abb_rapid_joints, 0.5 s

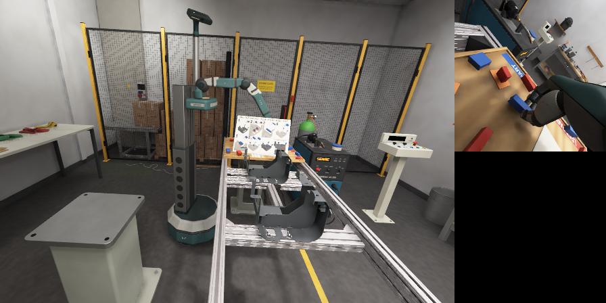R joints -11 79 68 -4 -9, 727 143 45, 3 -8 -100, 95 31 0, 8, tips 15 36 124, 21 59 125, 4 60 125. Torso joints 937. Base. Camera 589 -1527 517, -18 92 -34, 98 21 5
MoveAbsJ [-11.3,78.5,67.7,-3.7,-8.5], vmax, fine, tool0;
g_MoveTo 8.4;
Set_thumb [15.2,36.3,123.8];
Set_index [21.0,59.4,124.8];
Set_middle [3.8,60.0,124.6];
Set_torso [936.7];
Set_base [0.0,0.0,0.0];

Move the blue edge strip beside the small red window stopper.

MoveAbsJ [-11.2,79.9,66.5,-3.9,-8.5], vmax, fine, tool0;
g_MoveTo 0.0;
Set_thumb [17.2,54.6,116.9];
Set_index [20.4,47.6,120.3];
Set_middle [4.2,54.6,122.3];
Set_base [0.2,0.0,0.0];
